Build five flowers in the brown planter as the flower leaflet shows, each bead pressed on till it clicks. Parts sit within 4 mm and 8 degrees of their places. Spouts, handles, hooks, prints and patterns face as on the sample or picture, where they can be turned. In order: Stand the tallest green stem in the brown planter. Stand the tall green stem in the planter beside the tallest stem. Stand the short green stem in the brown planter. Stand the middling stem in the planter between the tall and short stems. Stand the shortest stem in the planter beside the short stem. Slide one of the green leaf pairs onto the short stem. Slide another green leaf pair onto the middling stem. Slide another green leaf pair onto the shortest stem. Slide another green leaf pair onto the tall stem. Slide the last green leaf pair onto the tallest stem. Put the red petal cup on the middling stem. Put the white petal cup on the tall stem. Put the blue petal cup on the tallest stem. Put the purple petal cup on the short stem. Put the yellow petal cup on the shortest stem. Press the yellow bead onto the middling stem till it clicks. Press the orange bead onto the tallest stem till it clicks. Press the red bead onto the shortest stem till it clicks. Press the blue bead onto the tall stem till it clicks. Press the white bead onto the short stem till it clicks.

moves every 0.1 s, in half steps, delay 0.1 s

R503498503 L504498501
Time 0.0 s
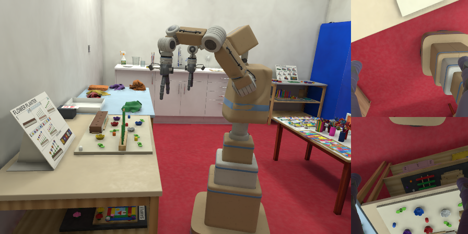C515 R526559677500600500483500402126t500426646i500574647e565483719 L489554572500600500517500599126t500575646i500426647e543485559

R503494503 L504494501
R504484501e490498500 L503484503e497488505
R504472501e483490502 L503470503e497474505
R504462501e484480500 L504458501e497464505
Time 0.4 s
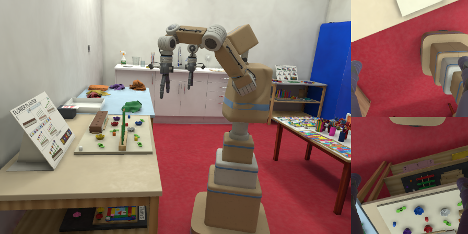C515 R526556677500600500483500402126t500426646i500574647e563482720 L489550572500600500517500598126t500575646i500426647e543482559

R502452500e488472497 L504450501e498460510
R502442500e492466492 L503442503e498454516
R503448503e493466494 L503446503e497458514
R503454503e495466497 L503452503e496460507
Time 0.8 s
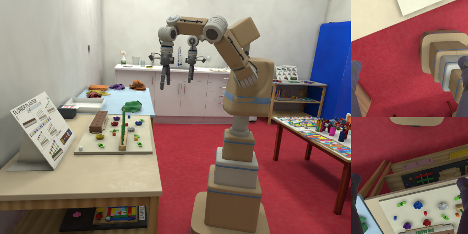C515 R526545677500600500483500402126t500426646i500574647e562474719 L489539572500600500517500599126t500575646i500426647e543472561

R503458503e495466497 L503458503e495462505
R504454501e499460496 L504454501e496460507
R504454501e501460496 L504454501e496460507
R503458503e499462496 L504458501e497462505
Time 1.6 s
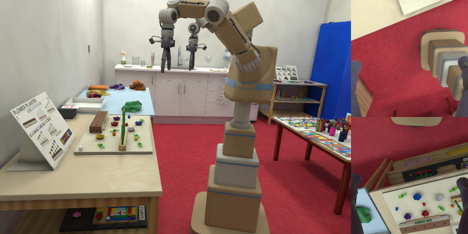C515 R526526677500600500483500402126t500426646i500574647e562456718 L489521572500600500517500599126t500575646i500426647e544454562

R503460503e498462500 L503460503e495464505
R503468503e494466500 L503466503e494466499
R504480501e493478502 L504480501e495478497
hold
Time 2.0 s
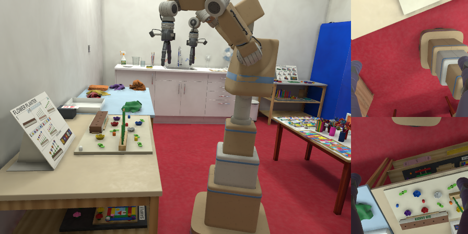C515 R526520677500600500483500402126t500426646i500574647e561450719 L489514572500600500517500598126t500575646i500426647e543448561

L504496501
hold
hold
hold
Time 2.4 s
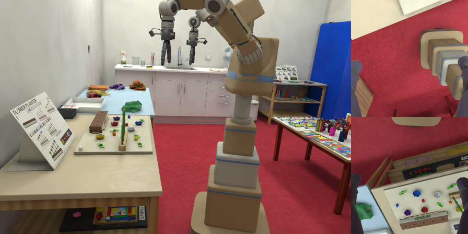C515 R526520677500600500483500402126t500426646i500574647e561449719 L489514572500600500517500599126t500575646i500426647e543446561

B500500501
B501499506
R503498503 B504498513
B506497521
B508495530
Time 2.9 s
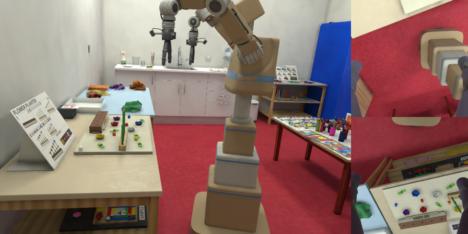C515 R525520675500600500485500401126t500426646i500574647e557449718 L491514570500600500515500599126t500575646i500426647e545446560

B510494538
B512493546
B514492553
B516492558
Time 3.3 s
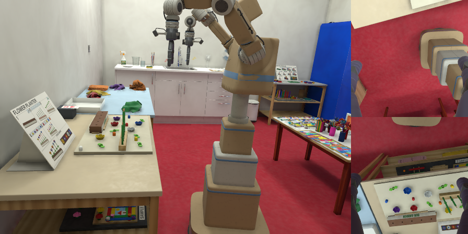C515 R518520670500600500496500400126t500426646i500574647e547449716 L496514561500600500504500600126t500575646i500426647e551446557

B518491565
B519490569
B520489574
B521489576
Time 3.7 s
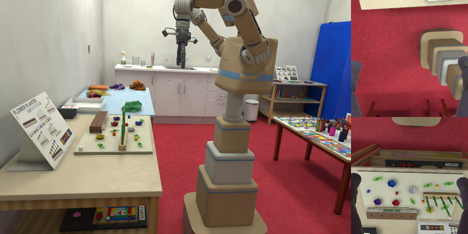C515 R508520655500600500518500402126t500426646i500574647e523449704 L510514543500600500482500598126t500575646i500426647e566446552

B522489579
B523489582
B522489581
B522488581
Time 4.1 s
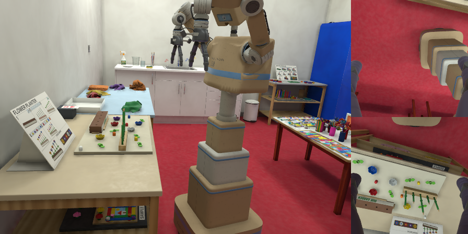C515 R500520636500600500541500409126t500426646i500574647e503449688 L529514529500600500459500591126t500575646i500426647e582446550

B522488581
B521489577
B521490575
B520490571
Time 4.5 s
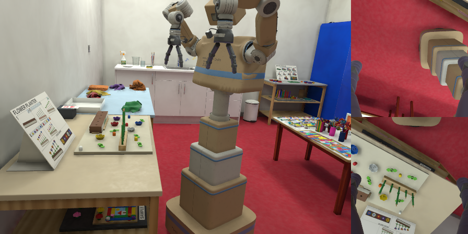C515 R497520619500600500560500420126t500426646i500574647e491449673 L548514520500600500440500580126t500575646i500426647e594446552

B518490567
B516491561
B515492555
B514493549
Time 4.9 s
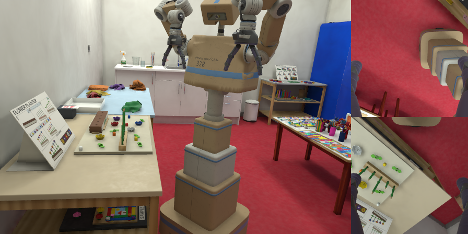C515 R498520602500600500575500434126t500426646i500574647e481449654 L568514516500600500425500566126t500575646i500426647e607446556

B511494541
B509495534
B507496526
B505497518
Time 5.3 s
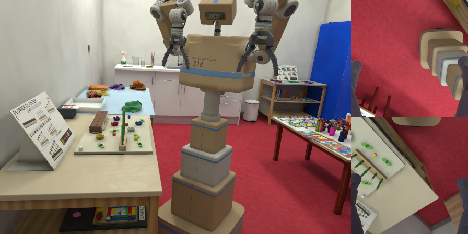C515 R501520591500600500583500444126t500426646i500574647e476449640 L582514515500600500417500555126t500575646i500426647e614446561

B502499509
hold
hold
hold
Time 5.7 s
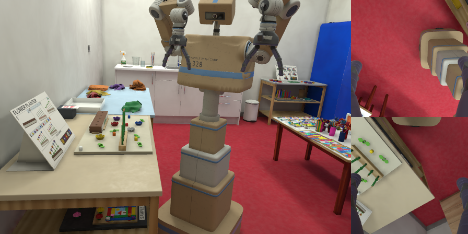C515 R502520589500600500585500447126t500426646i500574647e476449637 L585514516500600500415500553126t500575646i500426647e616446562

hold
R491506502498504500500t500505500i500494500
R485512501498510501500t500512500i500488500e490504500
R476520498498514501500t500512500i500489500e487502503
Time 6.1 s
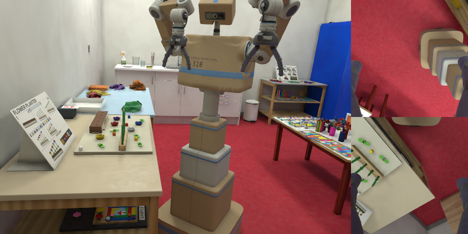C515 R500521589500600500584500445125t500429646i500570647e474450637 L585514516500600500415500553126t500575646i500426647e616446562

R469528499495518503500t500510499i500490499e484504504
R460536496495524505500t500507500i500489500e480506505
R452542494495530505500t500505500i500489500e481506503
R448548495493534504500t500505500i500488500e479508503
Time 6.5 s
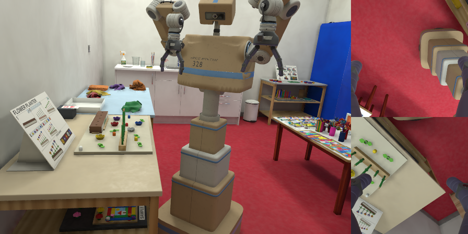C515 R494527587497600498576501435100t500441646i500558647e471450638 L585514516500600500415500553126t500575646i500426647e616446562

R441554496492536506500t500506500i500489500e476518498
R441554498494536507500t500507500i500489500e473528491
R440552500494536507500t500508500i500488500e472532487
R440554502494538509500t500508500i500488500
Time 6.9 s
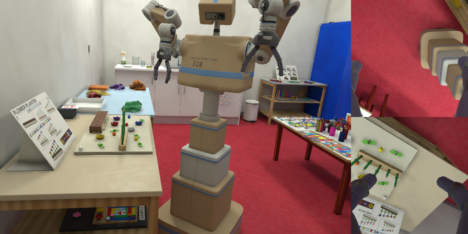C515 R480540585491599495553500415077t500449646i500543647e464455637 L585514516500600500415500553126t500575646i500426647e616446562

R440554502496538509500t500508500i500488500
R439556503496536509500t500508500i500488500
R440556508496536509500t500508500i500495500
R442554510498536510500t500511500i500495500
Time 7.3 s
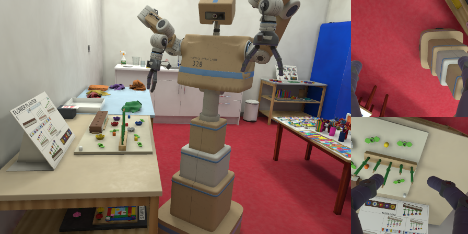C515 R467553585483599495528500404053t500459646i500529647e458463635 L585514515500600500415500553126t500575646i500426647e616446562

R439554512498538510500t500512500
R441552512498538510500t500502500
R441556514500538510500t500506499i500488497
R444554517500534510500t500505500i500499500
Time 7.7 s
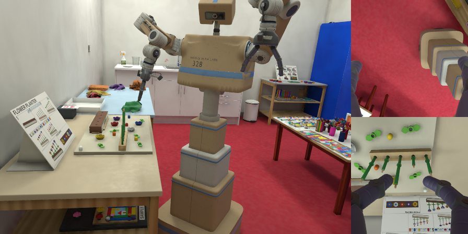C515 R454565587476597501499500400040t500469646i500526647e455473632 L585514516500600500415500553126t500575646i500426647e616446562

R446556518500534510500t500509498i500491497
R450558518500532508500t500502500i500505501
R454560518500530506500
R459564517500526506500
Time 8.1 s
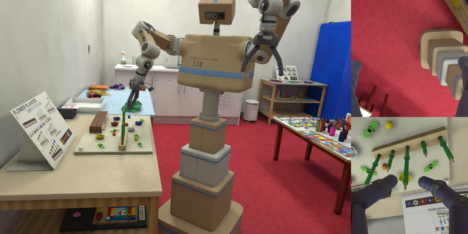C515 R442578591471595508474500404029t500476645i500521646e453484629 L585514516500600500415500553126t500575646i500426647e616446562

R468564515500522506500
R479560509501514504500
R488552507500508502500
R494540507500504502500
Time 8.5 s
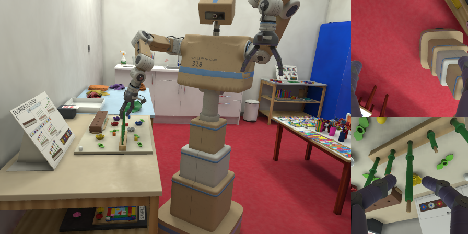C515 R436593593469594514460501408034t500474646i500525646e454496627 L585514516500600500415500553126t500575646i500426647e616446562

R497532505500504502500
R499522506e505530495
R499512504e502524500
Re502514500
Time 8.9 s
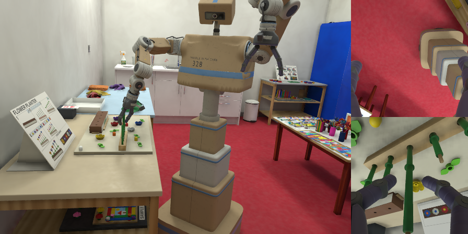C515 R435599593469594515458500409034t500474646i500525647e455500626 L585514516500600500415500553126t500575646i500426647e616446562

hold
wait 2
R499498504
Rt500504500i500495500
R501500504
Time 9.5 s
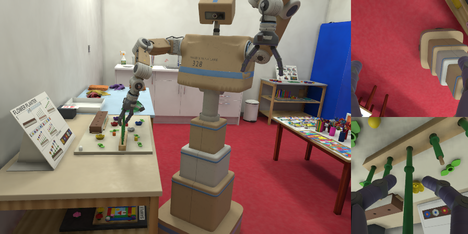C515 R434600593469594514458500409034t500474646i500525647e455502626 L585514516500600500415500553126t500575646i500426647e616446562

R501504504t500504500i500495500
R501510502t500504500i500495500
R501512502t500504500i500495500
R501510502t500504500i500495500
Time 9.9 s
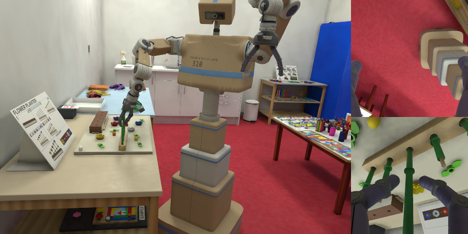C515 R435602593469594514458500409022t500480646i500519647e456504626 L585514516500600500415500553126t500575646i500426647e616446562

R499508504t500504500i500495500
Rt500504500i500495500
R501498504t500504500i500495500
Rt500504500i500495500
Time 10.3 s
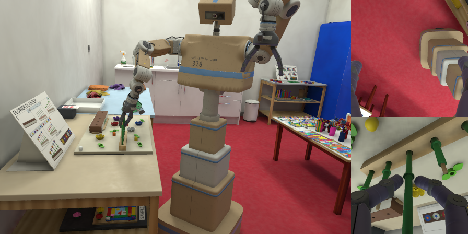C515 R434603593469594514458500409012t500485646i500513647e456505626 L585514516500600500415500553126t500575646i500426647e616446562

Rt500504500i500495500
Rt500500501i500499500
Rt500503498i500494497
Rt500505498i500491496
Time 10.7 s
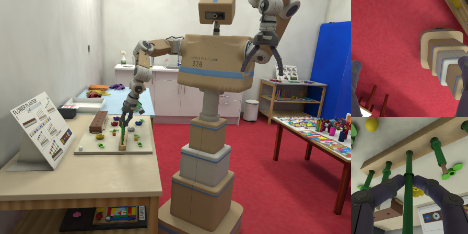C515 R435603593469594514458500409008t500487647i500511647e456505626 L585514516500600500415500553126t500575646i500426647e616446562

Rt500505497i500492496
Rt500506498i500492497
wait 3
R501496504
R500494506
hold
hold
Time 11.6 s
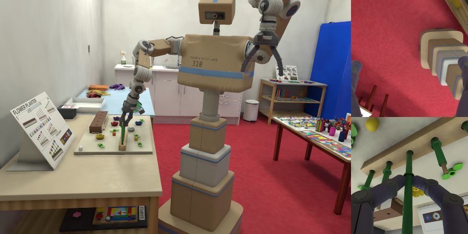C515 R435603593469594514458500409006t500488646i500510646e456504626 L585514516500600500415500553126t500575646i500426647e616446562

hold
R501488504
R501476504
R499450504
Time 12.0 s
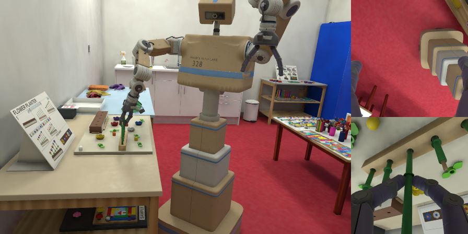C515 R435601593469594514458500409006t500488646i500510646e455503627 L585514516500600500415500553126t500575646i500426647e616446562

R496424507
R488402514500504500500
R480394524500506498500e482426522
R467402535502510499500e482426531
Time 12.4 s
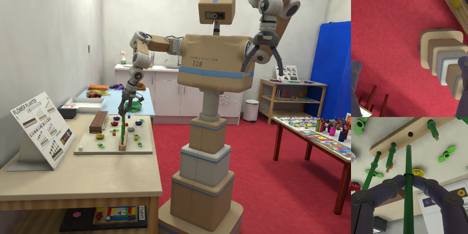C515 R432581595469594514456499410006t500488646i500510646e449488631 L585514516500600500415500553126t500575646i500426647e616446562

R453416548502516500500e481438534
R441446564502520500500
R432476576500522500500
R423496586500526500500
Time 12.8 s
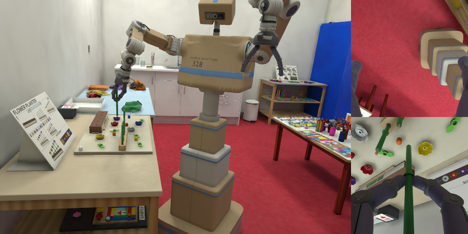C515 R422569606471594518446500416006t500488646i500510646e444479639 L585514516500600500415500553126t500575646i500426647e616446562

R422506592502528500500
R427510595502526500500e463510557
R429512602500526500500e464510561
R435510603500526500500e468512562
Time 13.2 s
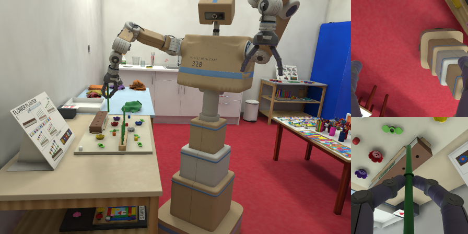C515 R403572629477594524428500430006t500488646i500510646e432480657 L585514516500600500415500553126t500575646i500426647e616446562

R439510606500528500500e472516563
R445510606500526502500e476518562
R446510610501528502500
R452508610502526500500
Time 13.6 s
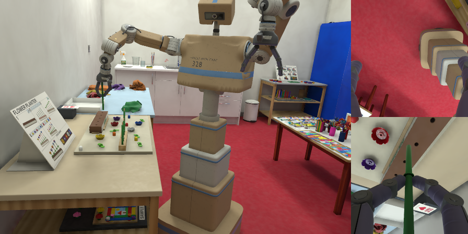C515 R391574649481594528417500444006t500488646i500510646e427483669 L585514516500600500415500553126t500575646i500426647e616446562

R458510611500526500500
R463510616500528502500
R467508617501528502500
R471508616501526502500
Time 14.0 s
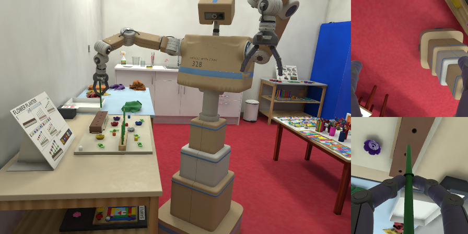C515 R381577677489594532406500465006t500488646i500510646e424488687 L585514516500600500415500553126t500575646i500426647e616446562

R477510616502526500500e499530547
R483520603502524500500e498538533
R488532592502520500500e497540520
R492542564500514502500e500538508
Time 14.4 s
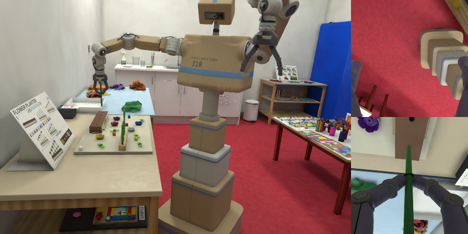C515 R376583700495594534402501483006t500488646i500510646e424496696 L585514516500600500415500553126t500575646i500426647e616446562

R500546533500508502500e499538498
R503536513
R503522503
hold
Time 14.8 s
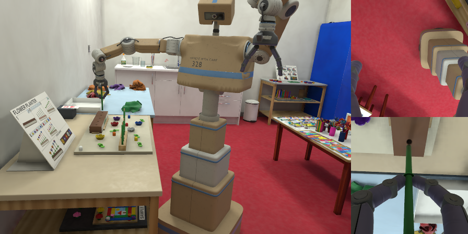C515 R375591705496594534401500486006t500488646i500510646e424501695 L585514516500600500415500553126t500575646i500426647e615447562

R504498501
hold
hold
hold
hold
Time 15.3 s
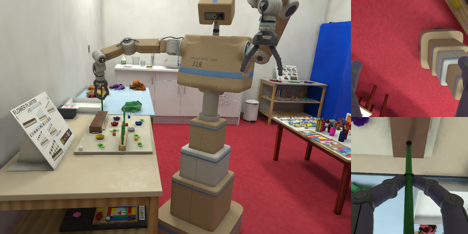C515 R375592705496594534401500486006t500488646i500510646e424501696 L585514516500600500415500553126t500575646i500426647e616446562

R504496499
R505494497
R507494498
hold
hold
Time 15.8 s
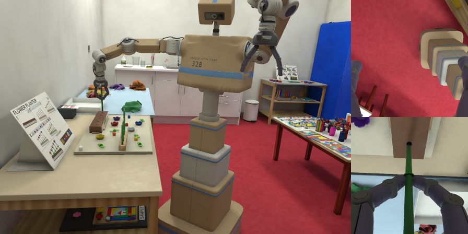C515 R376592704495594534401500486006t500488646i500510646e424501696 L585514516500600500415500553126t500575646i500426647e616446562

R502498499
R502500499502500500500
R502502499
R502506500
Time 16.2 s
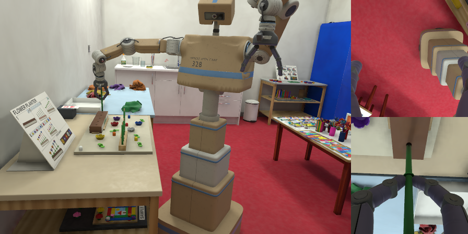C515 R375592704495594535401500486006t500488646i500510646e424502694 L585514516500600500415500553126t500575646i500426647e616446562

R504510501
R504514501
R506522501
R506526500
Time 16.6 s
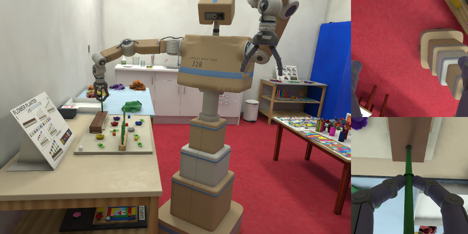C515 R375595704495594535401500486005t500488646i500510646e424503693 L585514516500600500415500553126t500575646i500426647e616446562

R506532501
R503534503
R503528503
R503520503
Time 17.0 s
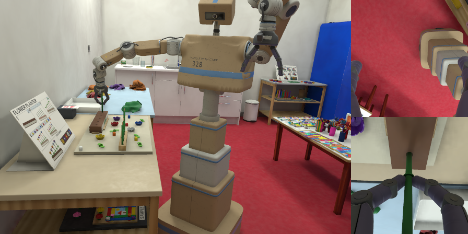C515 R376601704495594535401500486005t500488646i500509646e424507691 L585514516500600500415500553126t500575646i500426647e615446562

hold
hold
hold
hold
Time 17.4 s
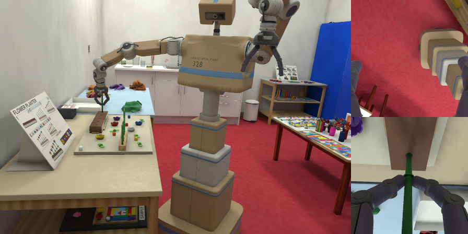C515 R376602704495593535401500486005t500487646i500509645e424508690 L585514516500600500415500553126t500575646i500426647e615446562

R504504501t500503499i500496499
R504496499500500498500t500501500i500500501
R502496500t500498500i500502500
R504494501500500500500t500496500i500504500
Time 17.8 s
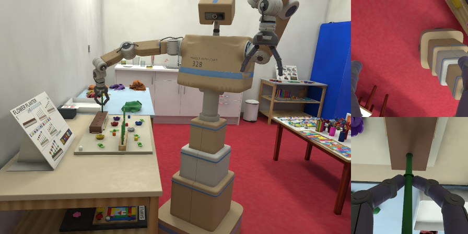C515 R376602704496593535401500486007t500486646i500510646e424508690 L585514516500600500415500553126t500575646i500426647e615447562

R506486500t500489500i500512500
R507472498t500487500i500514500
R505446495500498500500t500492500i500511501
R509424488500496500500
